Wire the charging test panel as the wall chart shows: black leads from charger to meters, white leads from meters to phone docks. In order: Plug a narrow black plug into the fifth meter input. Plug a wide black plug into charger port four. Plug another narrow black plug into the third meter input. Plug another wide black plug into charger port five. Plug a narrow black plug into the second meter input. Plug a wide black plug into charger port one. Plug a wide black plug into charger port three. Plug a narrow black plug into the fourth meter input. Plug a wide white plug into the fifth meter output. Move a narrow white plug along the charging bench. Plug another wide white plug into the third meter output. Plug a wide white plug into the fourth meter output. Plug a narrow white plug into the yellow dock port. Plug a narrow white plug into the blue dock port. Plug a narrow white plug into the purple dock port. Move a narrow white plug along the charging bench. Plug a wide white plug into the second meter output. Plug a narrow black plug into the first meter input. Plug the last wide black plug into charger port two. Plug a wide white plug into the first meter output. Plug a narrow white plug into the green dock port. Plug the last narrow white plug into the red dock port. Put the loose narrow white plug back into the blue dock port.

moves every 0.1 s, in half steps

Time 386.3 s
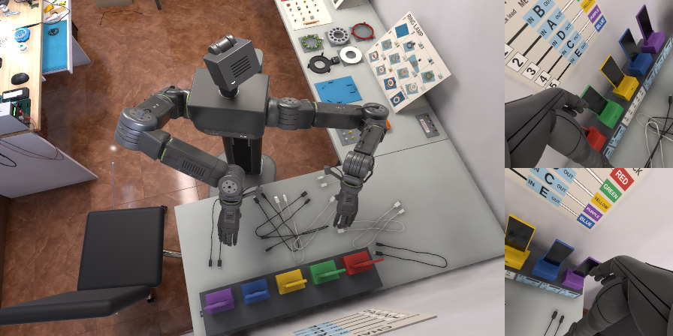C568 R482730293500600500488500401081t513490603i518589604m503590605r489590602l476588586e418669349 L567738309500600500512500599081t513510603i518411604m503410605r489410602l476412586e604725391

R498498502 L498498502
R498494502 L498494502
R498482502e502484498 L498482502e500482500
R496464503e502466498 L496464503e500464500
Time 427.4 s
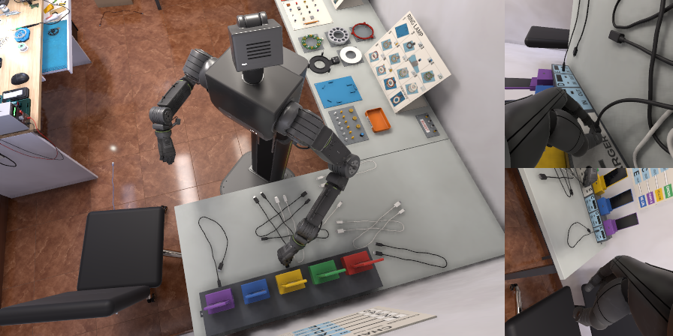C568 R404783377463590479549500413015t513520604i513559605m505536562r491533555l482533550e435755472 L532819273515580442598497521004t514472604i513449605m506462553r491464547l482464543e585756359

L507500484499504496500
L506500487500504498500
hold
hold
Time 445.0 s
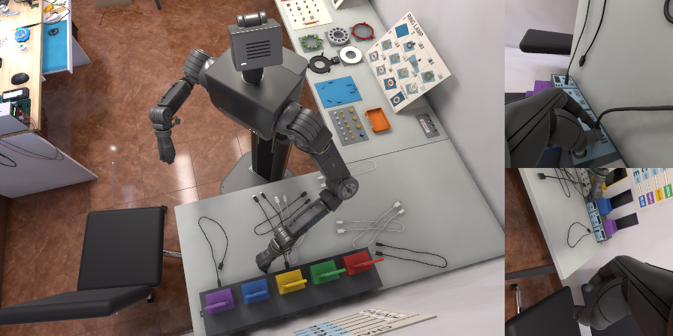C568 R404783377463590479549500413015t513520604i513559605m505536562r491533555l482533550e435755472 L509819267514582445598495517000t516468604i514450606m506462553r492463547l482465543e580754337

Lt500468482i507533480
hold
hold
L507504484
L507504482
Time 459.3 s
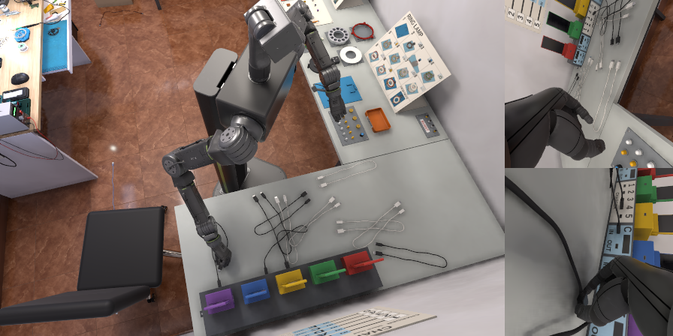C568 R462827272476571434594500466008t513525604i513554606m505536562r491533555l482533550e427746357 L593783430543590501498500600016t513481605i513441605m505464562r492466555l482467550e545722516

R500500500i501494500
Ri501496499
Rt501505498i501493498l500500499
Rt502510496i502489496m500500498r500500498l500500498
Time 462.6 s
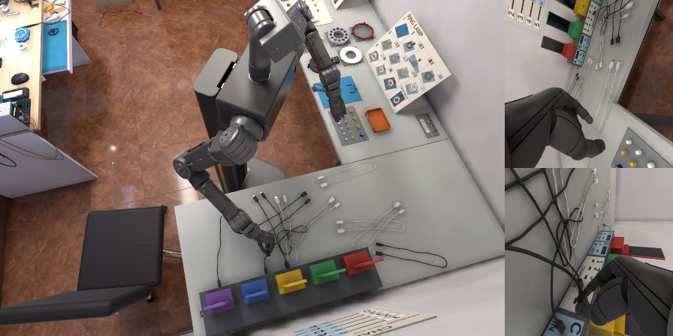C568 R514810284512571430599501517005t513526604i513550605m505538553r492536547l482535543e436754357 L593783430543590501498500600016t513481605i513441605m505464562r492466555l482467550e545722516

R544552467500488500500
R526540456500490500500
R516532454500492500500
R508520466
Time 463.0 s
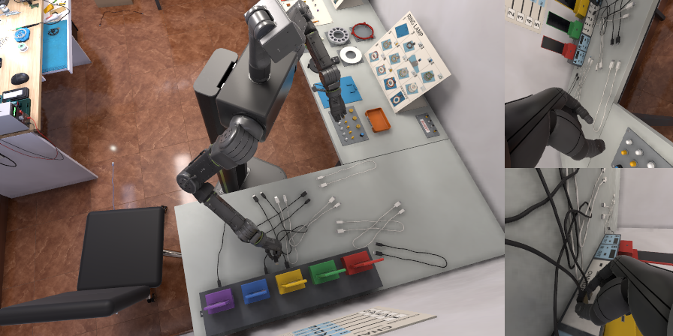C568 R520818278516570431597501523005t513526604i513550605m505538553r492536547l482535543e439757344 L593783430543590501498500600016t513481605i513441605m505464562r492466555l482467550e545722516

R502510481
R499502494t501509497i501491497
Rt501506499i501495499
Rm500500501r500500501
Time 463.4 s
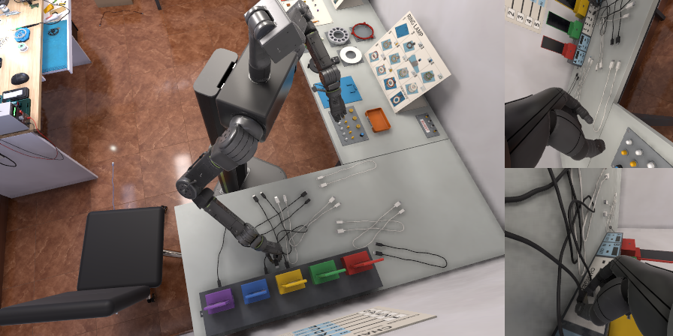C568 R521820275517571431597501525006t513526604i513551605m505538553r492536547l482535543e439756340 L593783430543590501498500600016t513481605i513441605m505464562r492466555l482467550e545722516

Rm500500502l501499501
Rt500506498
R502500498
R505500493500498498500
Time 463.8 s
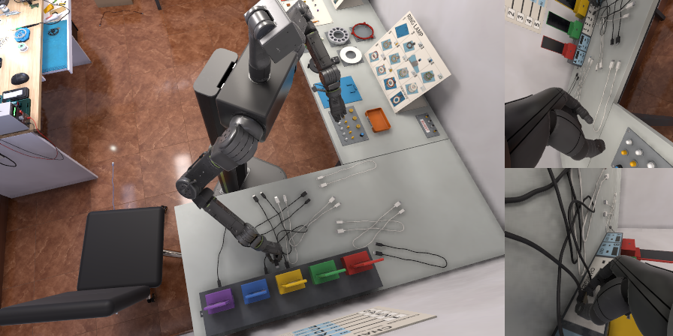C568 R521819275517571431597501525006t513526604i513552606m505538554r492536548l482534544e439756340 L593783430543590501498500600016t513481605i513441605m505464562r492466555l482467550e545722516

R508500488
R509500486
R508502488502498498500
R508504488
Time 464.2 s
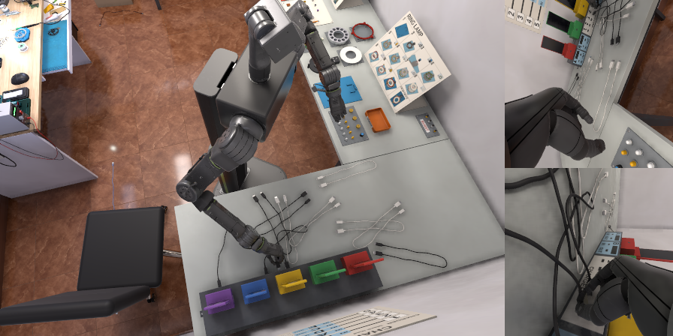C568 R522820273518570431597500525006t513526604i513552606m505538555r492536548l482534544e439756336 L593783430543590501498500600016t513481605i513441605m505464562r492466555l482467550e545722516

R506502491
R504500489500500500500
hold
Rt501507498i501492497
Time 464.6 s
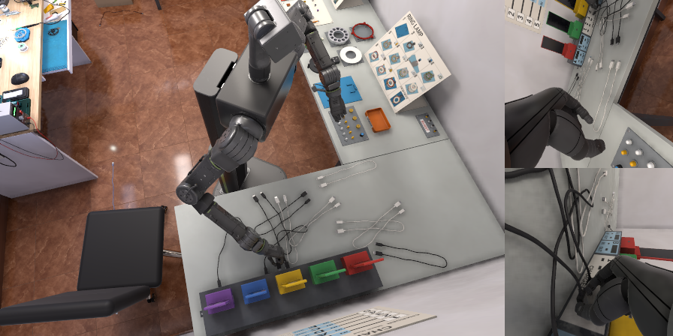C568 R523820272519571432597499526006t514526604i514552606m505538555r492536548l482534544e440756334 L593783430543590501498500600016t513481605i513441605m505464562r492466555l482467550e545722516

Rt500508498i501490497m500500499
Rt500509497i501489496r500500499l500501499
Rt500511497i501488496
Rt500513496i502487495m500500499
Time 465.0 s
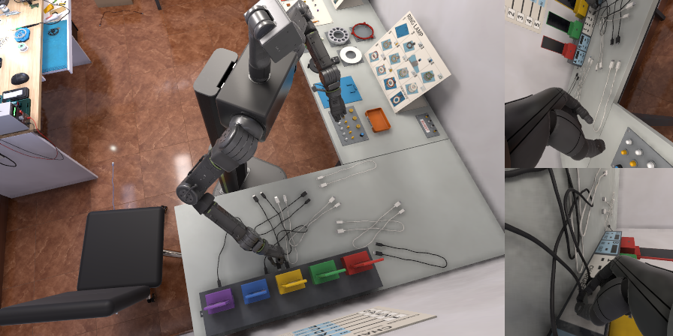C568 R523820272519571432597499526005t514526604i513551605m505538554r492536548l482535543e440756334 L593783430543590501498500600016t513481605i513441605m505464562r492466555l482467550e545722516

R499500496t501522491i504478490
Rt503533483i507468482
Rt504535481i507467480
R499500496
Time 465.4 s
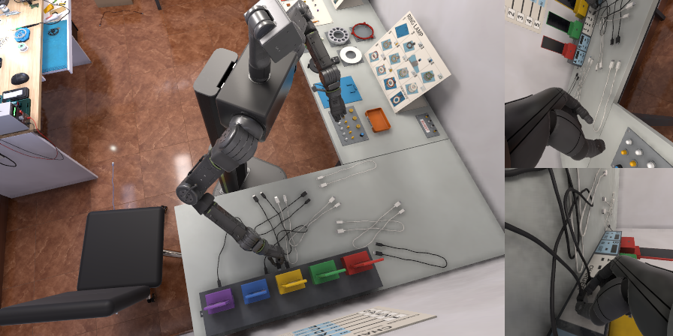C568 R523820272519571432597499526004t514527603i514550605m505538553r492536547l482535543e440756334 L593783430543590501498500600016t513481605i513441605m505464562r492466555l482467550e545722516

R499500494i507466480
R498500492498498502500
R500500490i507466479
R500500490498498502500t503532482
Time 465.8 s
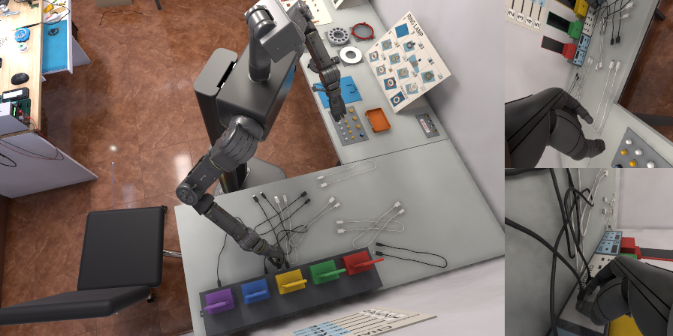C568 R523820271519571432596500527003t514529603i513551605m505538553r492536547l482535543e440755333 L593783430543590501498500600016t513481605i513441605m505464562r492466555l482467550e545722516

R502500487498498502500
R501500485499496504500
R502502481499496504500
R502502479499496504500
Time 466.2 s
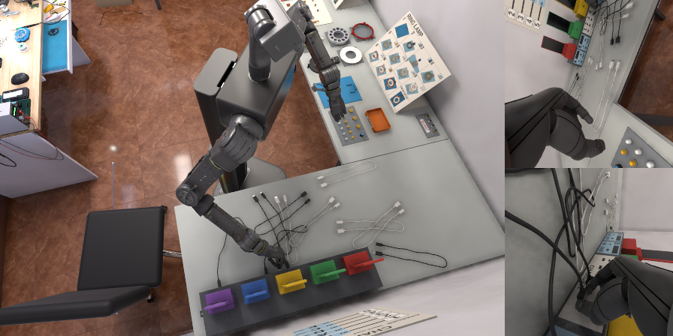C568 R523819271519571432596502529003t515529603i514551605m505538553r492536547l482535543e440755332 L593783430543590501498500600016t513481605i513441605m505464562r492466555l482467550e545722516

R502502477499496504500
R502500477499496504500
R502502477t500530484
R502504479498498502500t501530484i507464478
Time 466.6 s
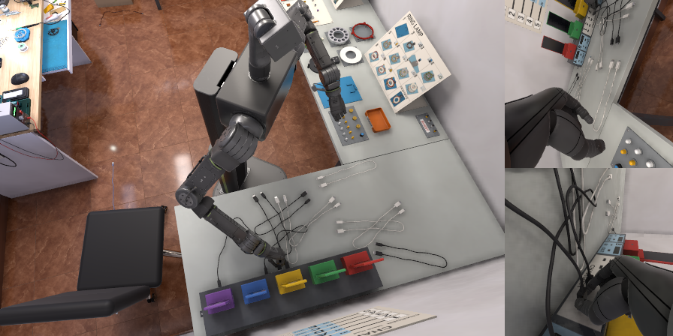C568 R523819270519571432595504531002t517530602i514552606m505538553r492536547l482535543e440754329 L593783430543590501498500600016t513481605i513441605m505464562r492466555l482467550e545722516

hold
R500502482
hold
hold
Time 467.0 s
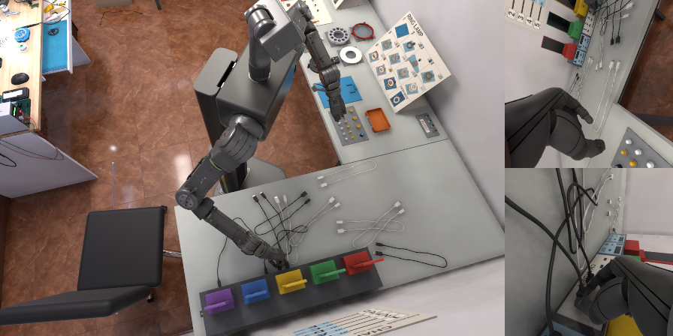C568 R523819269519571432595505532002t518530602i513552606m505538553r492536547l482535543e440754328 L593783430543590501498500600016t513481605i513441605m505464562r492466555l482467550e545722516

hold
R499502484
R496504480
R496504478
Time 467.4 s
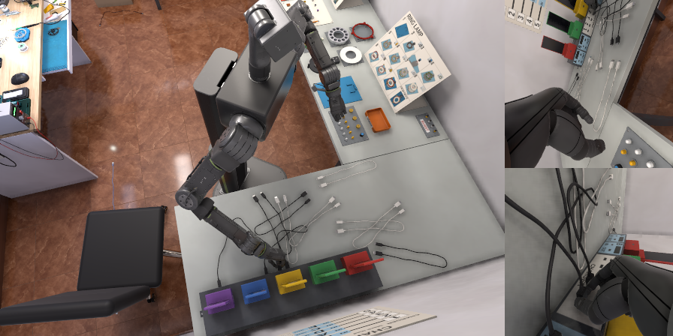C568 R523819269519571432595505532002t518531602i513553606m505538553r492536547l482535543e440754328 L593783430543590501498500600016t513481605i513441605m505464562r492466555l482467550e545722516

R498504478
hold
hold
hold
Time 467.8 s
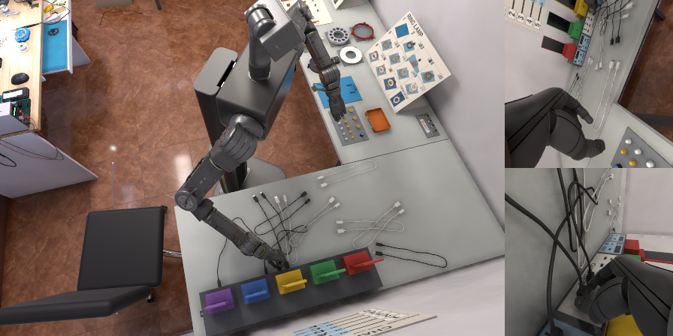C568 R523819268519571432595505532002t519531602i513553606m505538553r492536547l482535543e440753326 L593783430543590501498500600016t513481605i513441605m505464562r492466555l482467550e545722516

R500502488
R499500496
R500500502
R499500506
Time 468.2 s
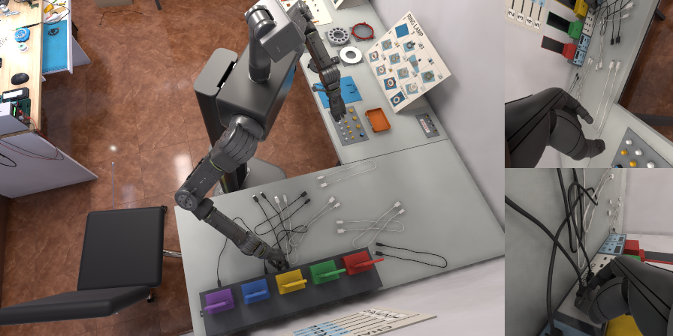C568 R523819269519571432595505532002t518531602i513553606m505538553r492536547l482535543e439754328 L593783430543590501498500600016t513481605i513441605m505464562r492466555l482467550e545722516

hold
R499498504
R498498502t501530483
hold
hold
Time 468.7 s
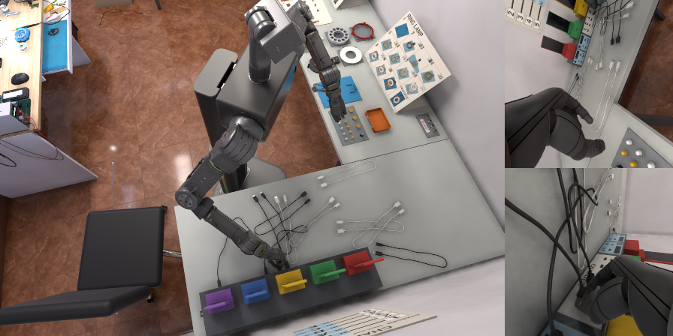C568 R523819269519571432595505532002t517530603i513553606m505538553r492536547l482535543e439754329 L593783429543590501498500600016t513481605i513441605m505464562r492466555l482467550e545722516

Rt500516493i504479492
Rt500499500i500499500
Ri499501500
Rt499499500i496501499
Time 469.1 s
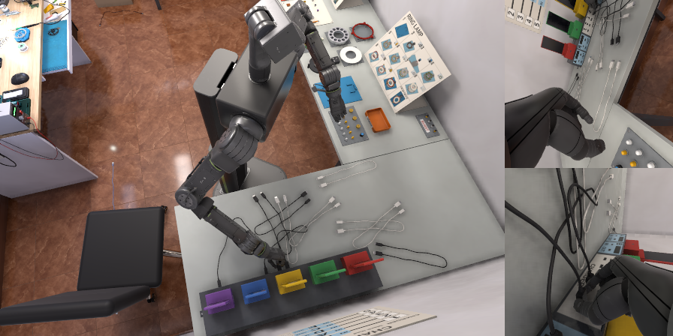C568 R523819269519571432595505531006t517528603i514555606m505538553r492536547l482535543e439754330 L593783429543590501498500600016t513481605i513441605m505464562r492466555l482467550e545722516

Rt499499499i498502499
Rt500498500i499502500
Rt498493501i499505500m500499503r500500501l500499501
Rt497493502i500503500m500499506r500497503l500498504
